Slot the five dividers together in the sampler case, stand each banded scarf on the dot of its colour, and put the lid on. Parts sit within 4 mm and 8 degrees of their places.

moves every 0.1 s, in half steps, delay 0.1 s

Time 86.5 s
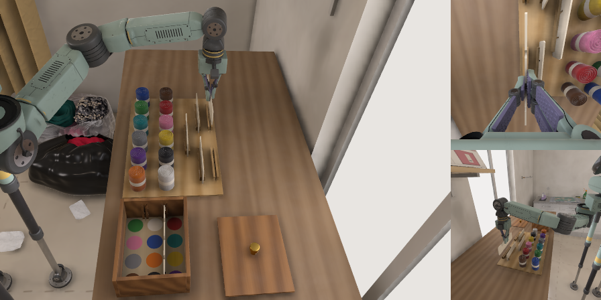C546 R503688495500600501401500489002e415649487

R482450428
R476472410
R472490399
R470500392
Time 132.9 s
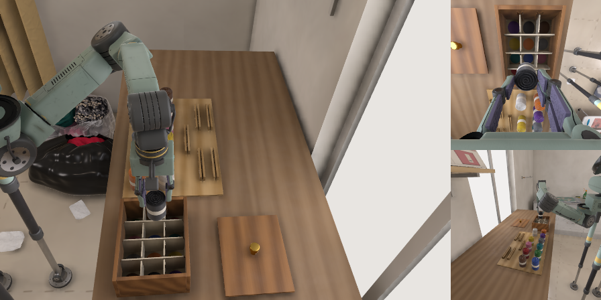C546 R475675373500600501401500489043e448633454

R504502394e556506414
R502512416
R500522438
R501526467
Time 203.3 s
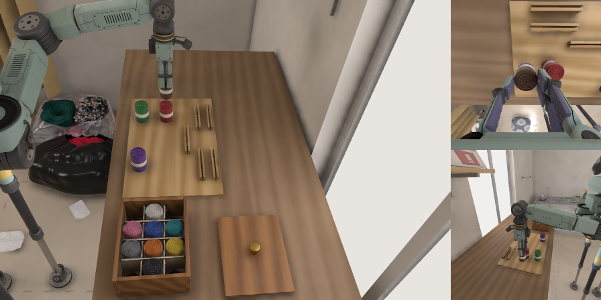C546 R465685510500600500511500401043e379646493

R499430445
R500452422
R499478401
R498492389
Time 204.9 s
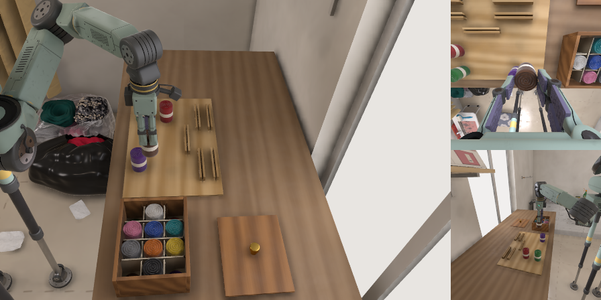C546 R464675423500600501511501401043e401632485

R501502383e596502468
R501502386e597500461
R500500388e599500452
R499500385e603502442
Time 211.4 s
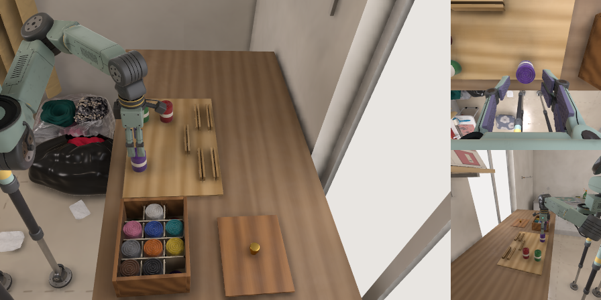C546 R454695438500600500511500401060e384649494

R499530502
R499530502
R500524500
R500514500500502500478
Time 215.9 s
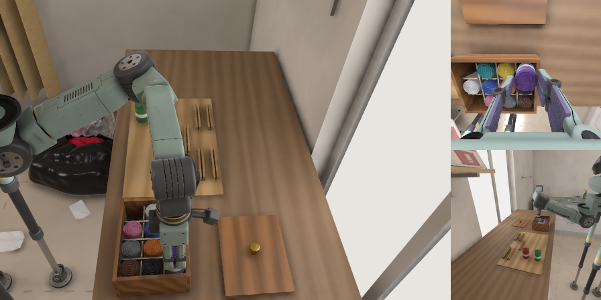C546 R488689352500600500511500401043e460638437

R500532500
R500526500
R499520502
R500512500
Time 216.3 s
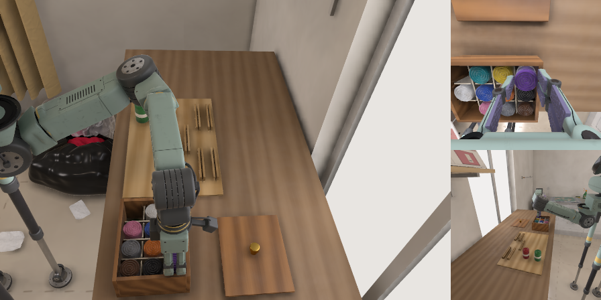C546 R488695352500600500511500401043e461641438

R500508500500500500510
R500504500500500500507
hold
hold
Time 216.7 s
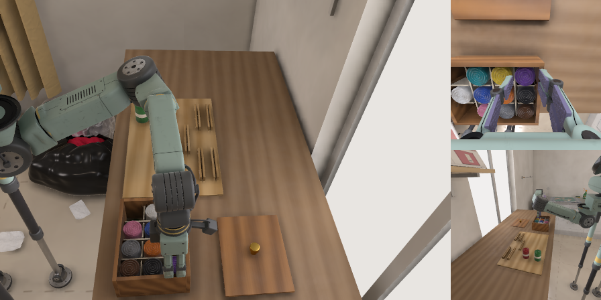C546 R488696352500600500511500401050e461641438

hold
hold
R500486503500500500510
R498474509
R490470534
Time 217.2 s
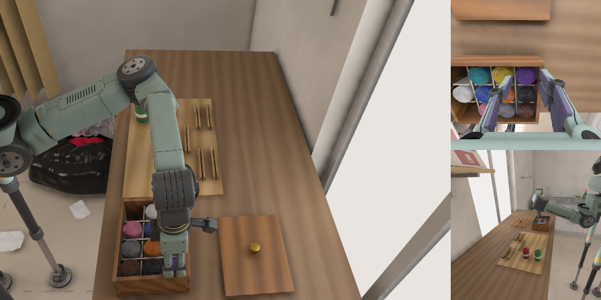C546 R488694352500600500511500401057e461640438

R482474563
R474484590
R470494602e447508592
R467500608e442518595
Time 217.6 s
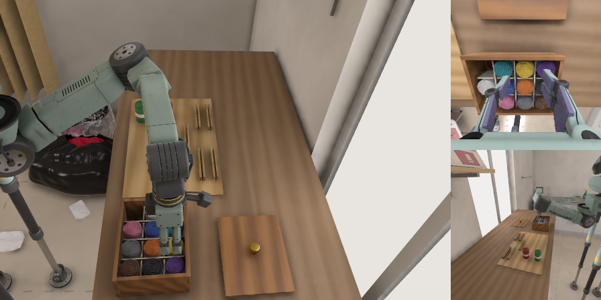C546 R483690369500600500511500401060e452639454

R467500608
R467500608
R466500610
R468500611
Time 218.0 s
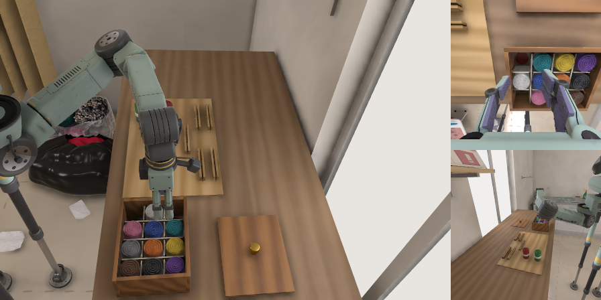C546 R477690392500600500511500401060e437643472

R469500609
R469500609
R467500608e396504554
R467500608e392502546
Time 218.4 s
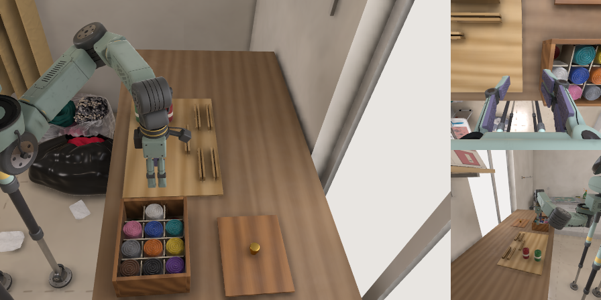C546 R470690415500600499511499401060e417647486

R467500608e393508538
R469502607e392498527
R469500609e392498520
R467498608e395494511
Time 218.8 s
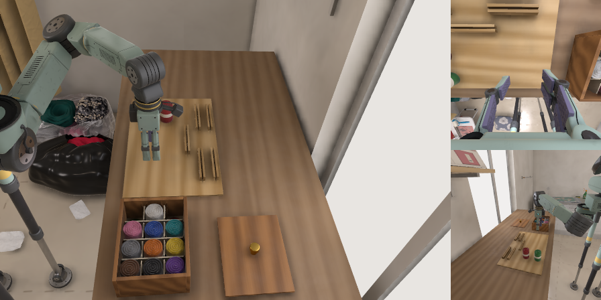C546 R463690437500600500511500401060e394647492

R467500608e402492502
R469500607e413504501
R469500609e416498495
R469500609e424490489
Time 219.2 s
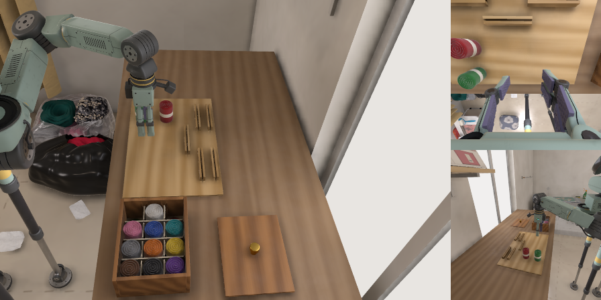C546 R457690460500600499511499401060e374648493

R469500607e435498490
R470500605
R471502604e454500490
R475506583e463482485
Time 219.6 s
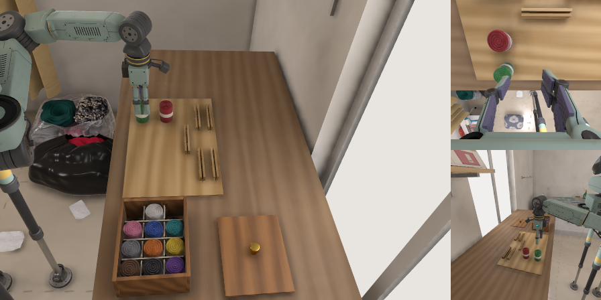C546 R450690483500600499511499401060e362648491

R482510563e475488490
R489516538
R497518516
R499512502
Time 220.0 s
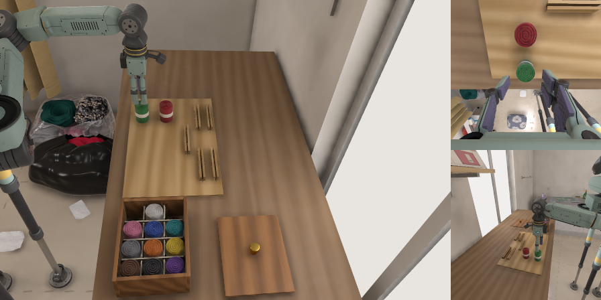C546 R447693492500600500511500401060e359647490

hold
hold
hold
R503510500
R503522500
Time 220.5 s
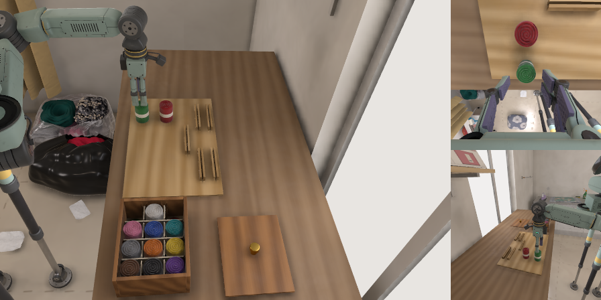C546 R447694492500600500511500401060e358648490

R501532498
R500532500
R500526500
R500516500501500498478
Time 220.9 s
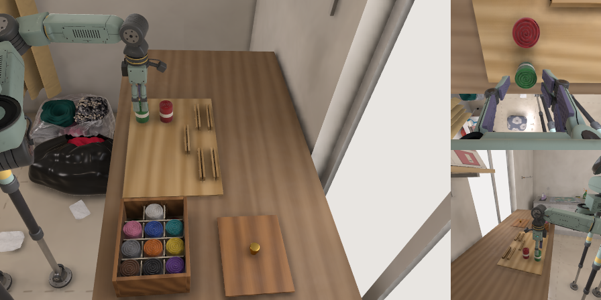C546 R448700492500600500511500401060e358651491

R500508500
hold
R500502500
hold
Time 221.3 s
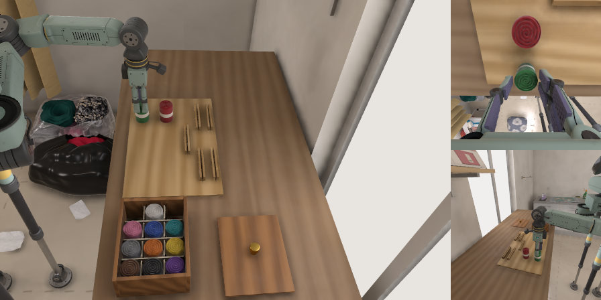C546 R448702492500600501511501401044e358651491

hold
hold
R500502500499500502493
R500502500499500502504
hold
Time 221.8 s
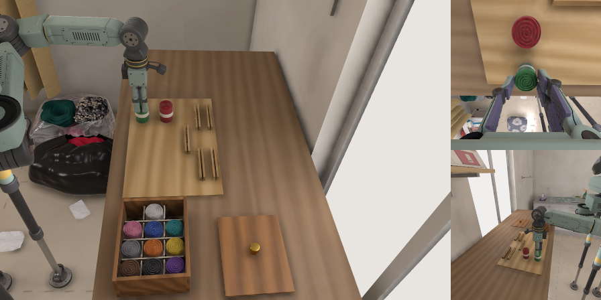C546 R448702492500600500511500401043e358651491

hold
R500488500
R500470500
R500440500
R500414497
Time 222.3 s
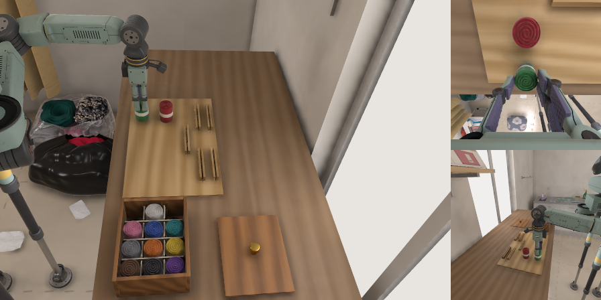C546 R448698492500600500511500401043e358648490

R500404484
R504408467
R507430441
R511456418
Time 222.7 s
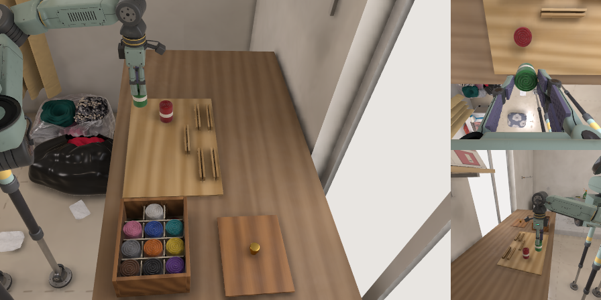C546 R448678487500600500511500401043e361639487

R511480400e523488501
R511494390e530498507
R513502384e538498508
R515502385e549494507
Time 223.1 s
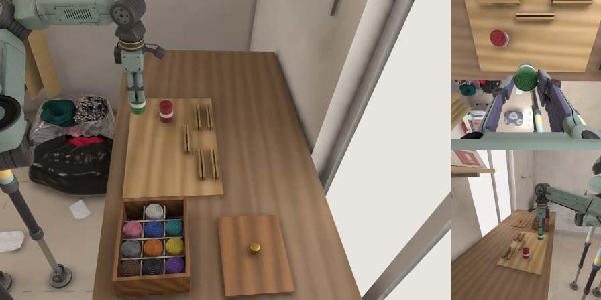C546 R450674465500600501511501401043e367636487

R513502384e562502510
R512500385e573504509
R513502381e584500505
R515500382e589490496
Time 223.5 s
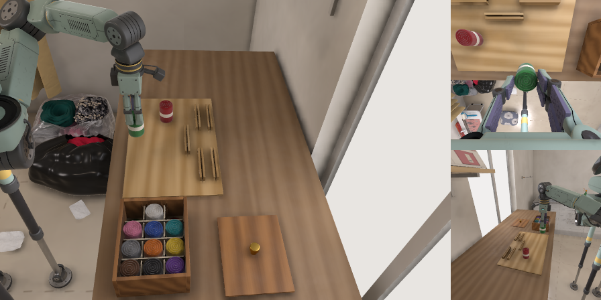C546 R453674441500600501511501401043e382635489

R515500382e600494492
R513500384e598482480
R513502384e602482471
R513502384e610488461
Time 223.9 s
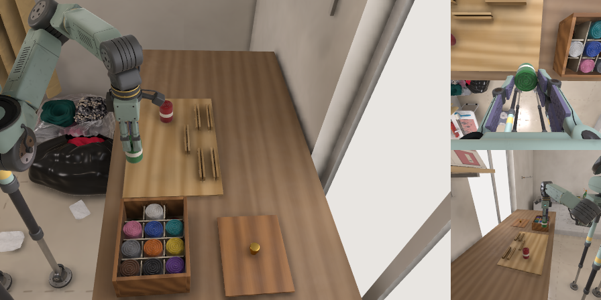C546 R455674420500600501511501401043e398633486

R514500387e618502458
R514502389e620508449
R511512408e601516454
R508524434e566510464
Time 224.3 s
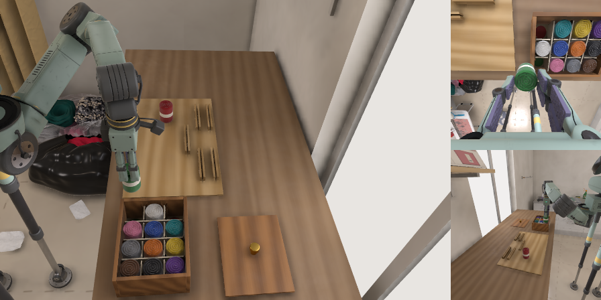C546 R458675393500600501511501401043e427632474

R504526464e534506481
R502522486
R501514498
R502506501
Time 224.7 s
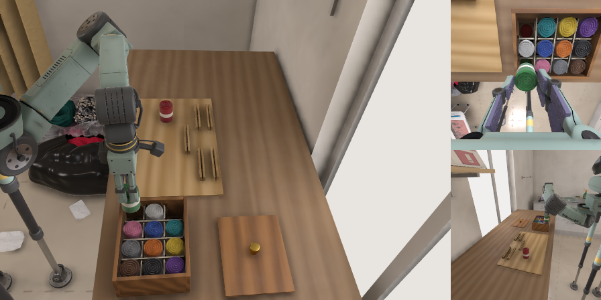C546 R459680386500600500511500401043e431633471

hold
hold
R502506501
R503512503
R502524501
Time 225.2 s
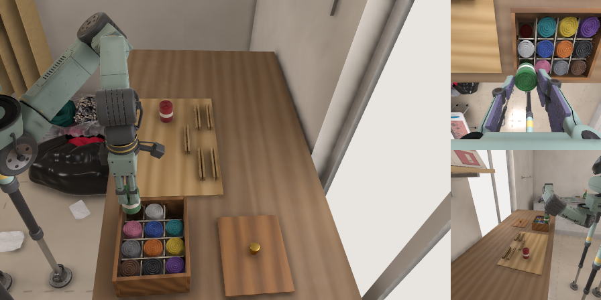C546 R459681387500600500511500401043e431634472

R500534500498502499500
R500540500
R502540501
R500536500
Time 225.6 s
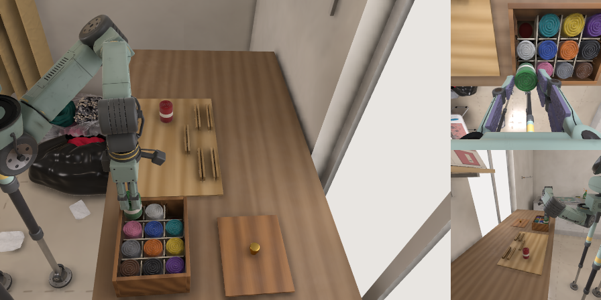C546 R459688387500600500510500401043e432637473

R500532500
R500526500
R500520500
R500512500
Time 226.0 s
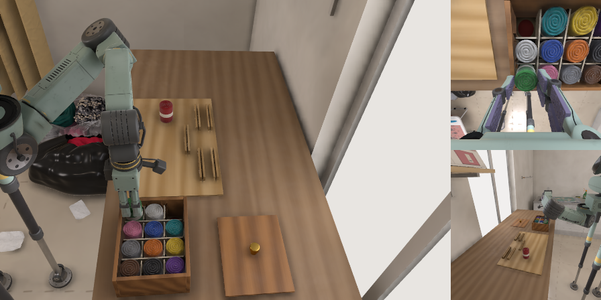C546 R459695387500600500510500401043e433639473

R500508500500500500510
R500504500500500500507
hold
hold
